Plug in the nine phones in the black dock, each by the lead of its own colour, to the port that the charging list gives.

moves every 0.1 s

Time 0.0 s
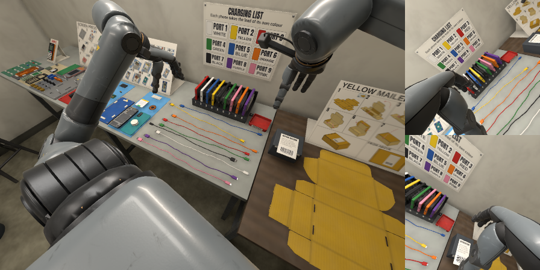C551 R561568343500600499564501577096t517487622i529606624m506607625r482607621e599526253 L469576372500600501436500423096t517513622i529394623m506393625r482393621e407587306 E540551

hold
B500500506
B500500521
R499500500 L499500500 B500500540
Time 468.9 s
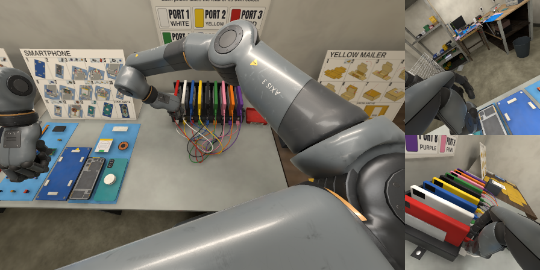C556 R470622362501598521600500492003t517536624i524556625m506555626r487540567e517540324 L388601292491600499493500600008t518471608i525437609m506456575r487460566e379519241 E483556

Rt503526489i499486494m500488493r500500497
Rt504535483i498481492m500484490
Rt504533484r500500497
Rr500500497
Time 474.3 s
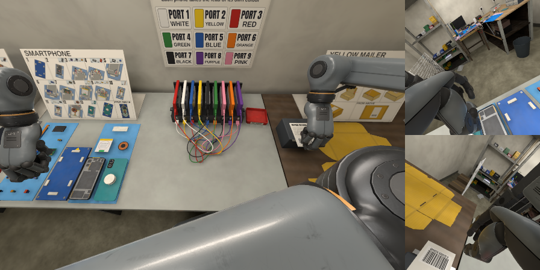C556 R590608317508600499490500401015t517531624i525563624m506563624r487540567e618527273 L388601292491600499493500600008t518471608i525437609m506456575r487460566e379519241 E483556

R501500499
hold
hold
R498495500
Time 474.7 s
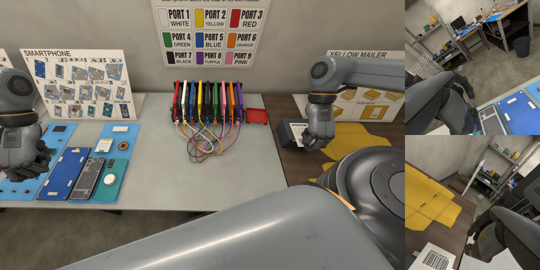C556 R591608317508600499490500401015t517531624i525563624m506563624r487540567e618527272 L388601292491600499493500600008t518471608i525437609m506456575r487460566e379519241 E483556

R495490502
R485488507500498500500
R474488511500494499500
R466491514500487499500
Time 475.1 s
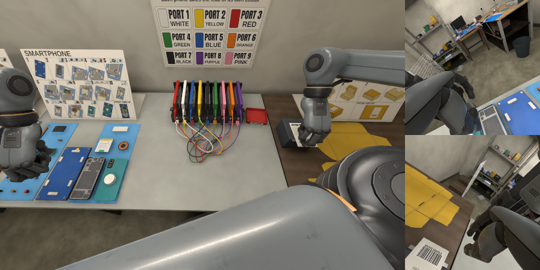C556 R585604319509600499494500400015t517531624i525563624m506563624r487540567e617526276 L388601292491600499493500600008t518471608i525437609m506456575r487460566e379519241 E483556

R461495517501481499500
R460498517502478498500
R460499516502476498500e478494542
R461500516501476499500
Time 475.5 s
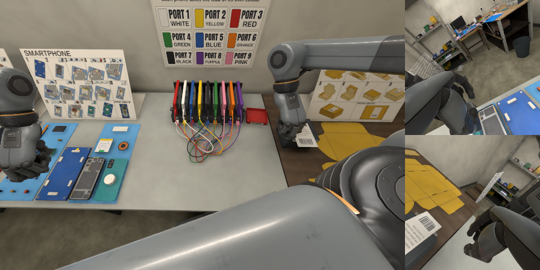C556 R568603326511599504526501403015t517531624i525563624m506563624r487540567e610525293 L388601292491600499493500600008t518471608i525437609m506456575r487460566e379519241 E483556

R461500517502476499500
R461501516502477499500
R461501516502476499500
R461502516501476498500
